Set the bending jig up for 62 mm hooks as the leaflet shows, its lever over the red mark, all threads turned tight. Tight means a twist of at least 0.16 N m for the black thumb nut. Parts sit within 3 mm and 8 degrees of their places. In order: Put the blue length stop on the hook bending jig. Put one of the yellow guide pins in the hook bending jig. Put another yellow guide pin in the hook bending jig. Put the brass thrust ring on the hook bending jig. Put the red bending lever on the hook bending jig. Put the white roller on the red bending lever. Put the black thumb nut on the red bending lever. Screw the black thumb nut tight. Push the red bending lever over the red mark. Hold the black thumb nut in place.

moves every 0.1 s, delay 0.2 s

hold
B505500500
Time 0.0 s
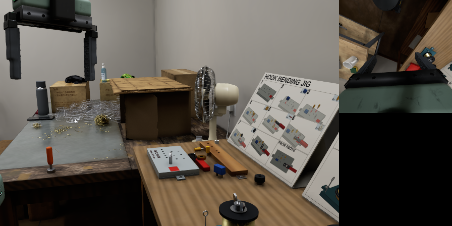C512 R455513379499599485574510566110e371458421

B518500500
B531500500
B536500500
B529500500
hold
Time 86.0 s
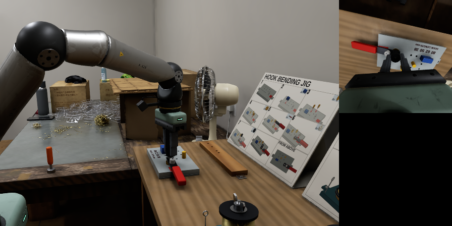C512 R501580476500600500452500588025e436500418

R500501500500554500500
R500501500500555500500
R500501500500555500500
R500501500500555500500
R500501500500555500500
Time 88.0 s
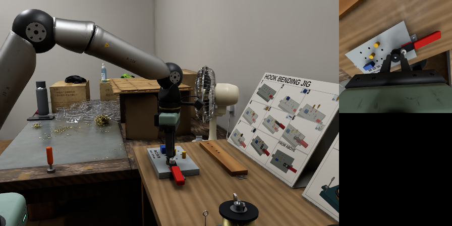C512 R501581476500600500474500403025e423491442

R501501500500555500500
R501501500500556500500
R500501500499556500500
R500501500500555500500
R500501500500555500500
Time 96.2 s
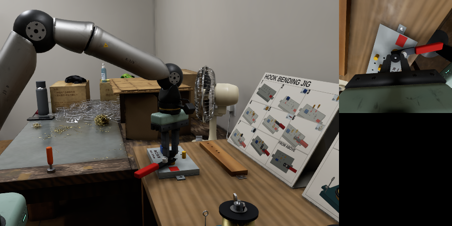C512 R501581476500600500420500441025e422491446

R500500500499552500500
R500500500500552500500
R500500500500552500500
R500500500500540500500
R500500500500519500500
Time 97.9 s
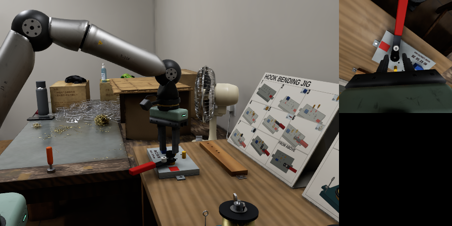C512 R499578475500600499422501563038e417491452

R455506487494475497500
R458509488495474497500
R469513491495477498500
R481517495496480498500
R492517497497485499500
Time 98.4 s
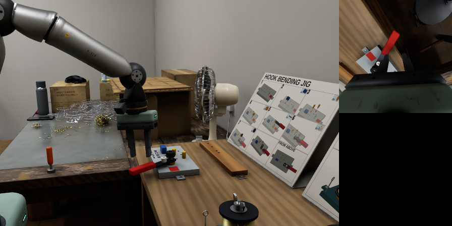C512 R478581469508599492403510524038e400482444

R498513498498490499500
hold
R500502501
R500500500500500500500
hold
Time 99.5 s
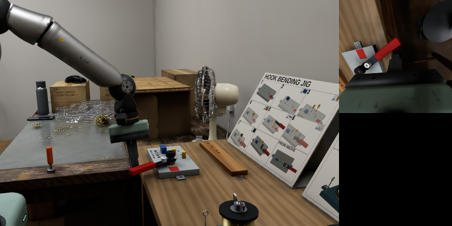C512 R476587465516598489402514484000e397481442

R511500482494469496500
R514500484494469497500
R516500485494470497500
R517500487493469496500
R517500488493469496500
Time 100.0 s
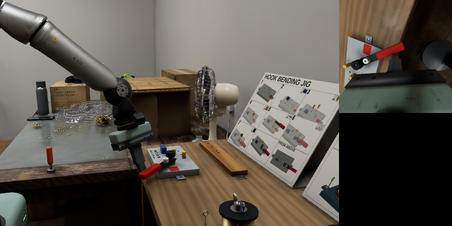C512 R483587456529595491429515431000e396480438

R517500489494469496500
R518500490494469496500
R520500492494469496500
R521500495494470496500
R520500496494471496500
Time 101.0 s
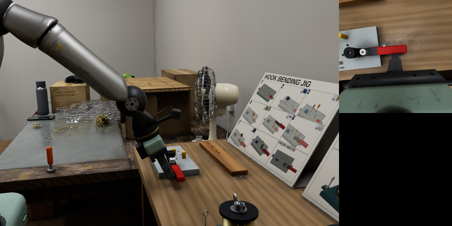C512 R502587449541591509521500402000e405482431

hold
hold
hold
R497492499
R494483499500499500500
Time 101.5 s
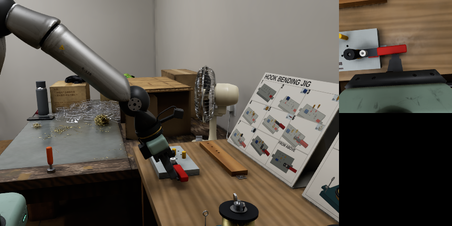C512 R503587449541591509522500402000e406482431

R491477503499496502500
R492477510497492505500
R496484521494484508500
R500492531492477512540
R502498537491473514540
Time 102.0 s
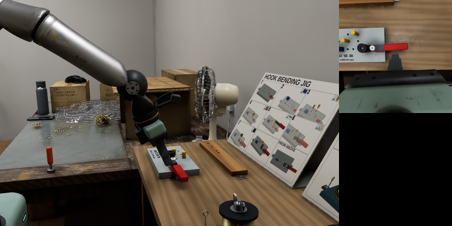C512 R500577453534594510535497407000e401481431

R502499538490472514540
R503500536491473513514
R503502532492476512500
R502507522494483509500
R501511513496490505500
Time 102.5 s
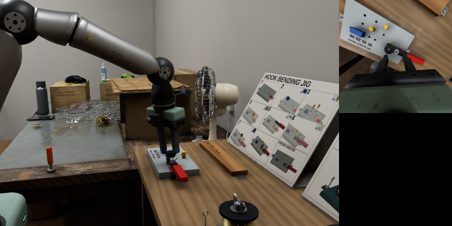C512 R501576473505600503577498436042e419489438

R500511506499496502500
R500509502500499501500
R500505499
hold
R500500500
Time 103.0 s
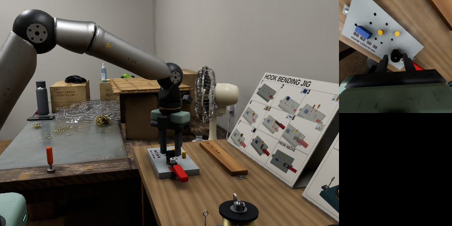C512 R501581476500600500582500443042e424492440

hold
R500500500500500500473
hold
hold
hold
R500500500500503500500
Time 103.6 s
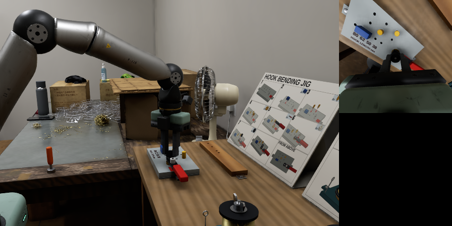C512 R501581476500600500582500443026e424492440

R500500500500518499500
R500500500500534499500
R500500500500541500500
R500500500500540500500
R500500500500526500500
hold
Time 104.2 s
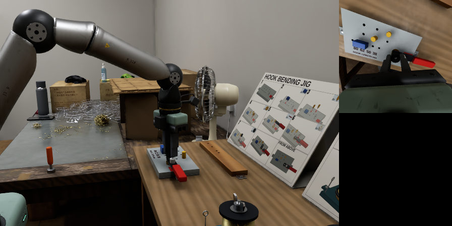C512 R501581476500600500552500415025e423492442

hold
hold
R500500500500502500512
hold
hold
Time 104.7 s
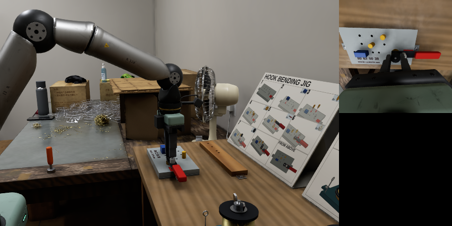C512 R501581476500600500533500406035e423491443

hold
R500498500500501500500
R500494500
R500489499500501499500
R500486496501501497500
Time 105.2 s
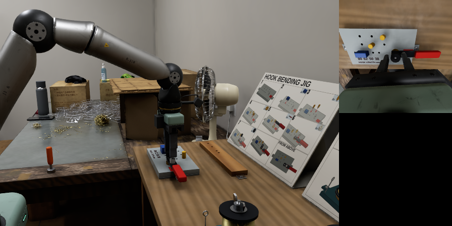C512 R501580476500600500531500405038e422491443

R499485491502501493500
R499486485503502488500
R498488482504503485540
R498489480505503483540
R498489479505504483540
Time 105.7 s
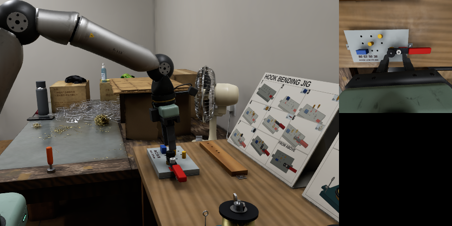C512 R501573471514599503529499404038e414487440

R498489480505504484500
R498491484504503487500
R499493489502502491500
R500497494501501495500
hold
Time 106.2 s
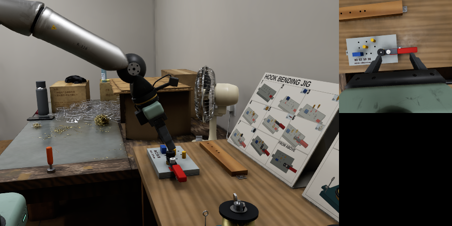C512 R500568461543590510522500402080e395479433

hold
hold
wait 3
R500499500
hold
hold
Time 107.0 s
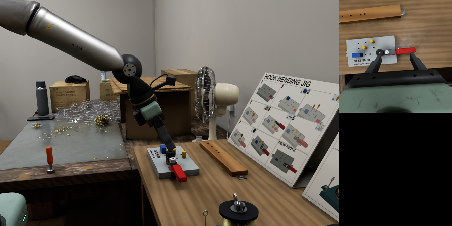C512 R500567460544589510522500402080e394479433

hold
hold
hold
hold
hold
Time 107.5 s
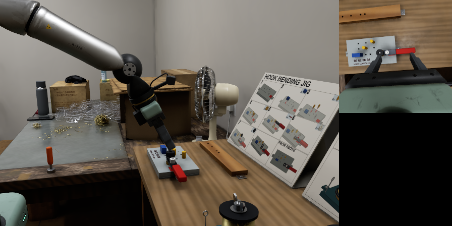C512 R500567460544589510522500402080e394479433

hold
hold
hold
hold
hold
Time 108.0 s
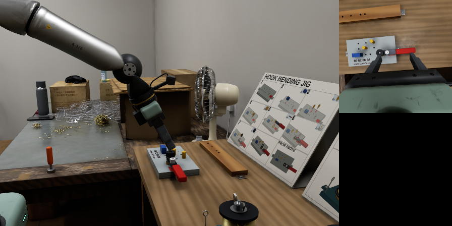C512 R500567460544589510522500402080e394479433

done
